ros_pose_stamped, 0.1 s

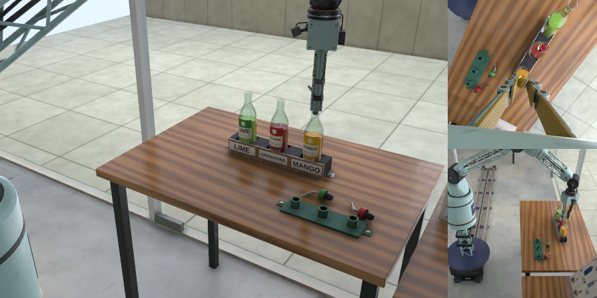R 946 -305 232, 0 0 -100, 91 42 0, 28. Base. Camera -280 -825 747, 73 51 -46, 57 -82 -1
pose: {position: {x: 0.9459, y: -0.3050, z: 0.2319}, orientation: {x: -0.539, y: -0.842, z: 0.002, w: 0.001}}
gripper: {position: 0.0280}
base: {forward: 0.0000, left: 0.0000, turn_left: 0.000}

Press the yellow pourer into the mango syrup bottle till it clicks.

pose: {position: {x: 0.9459, y: -0.3050, z: 0.2294}, orientation: {x: -0.603, y: -0.797, z: 0.002, w: 0.001}}
gripper: {position: 0.0196}
base: {forward: 0.0000, left: 0.0001, turn_left: 0.000}
